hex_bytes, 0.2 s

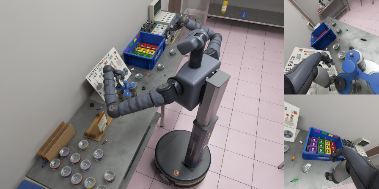R 189 993 1535, -7 100 -6, -63 0 78, 42, tips 15 18 125, 24 75 126, 6 75 125, -10 40 66, -22 39 60. L -213 1121 1169, -1 100 0, -40 0 -91, 32, tips 13 -28 123, 24 -75 126, 6 -76 125, -10 -40 66, -21 -39 59. Base. Camera 1305, -3 74 67, 100 4 0

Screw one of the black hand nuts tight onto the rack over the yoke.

8008008008008008008FD80080080080080080080080080080080080080080080083B7EA7F480080080096E81282C80E800800800800800800800800800800800800800800800
